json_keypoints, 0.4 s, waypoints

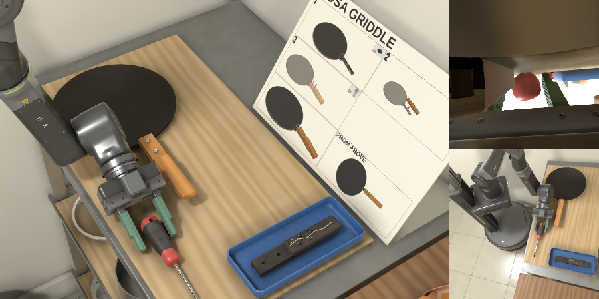R 321 -419 25, -41 -80 -43, 89 -45 0, 50. Camera -215 -880 996, 58 35 -73, 52 -86 0
{"arm": {"points": [369.6, -322.2, 76.6, 289.1, -402.7, 24.7, 351.9, -434.6, 24.7]}}

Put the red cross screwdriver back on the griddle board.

{"arm": {"points": [371.9, -318.2, 96.0, 291.2, -398.1, 43.7, 353.8, -430.3, 43.7]}}
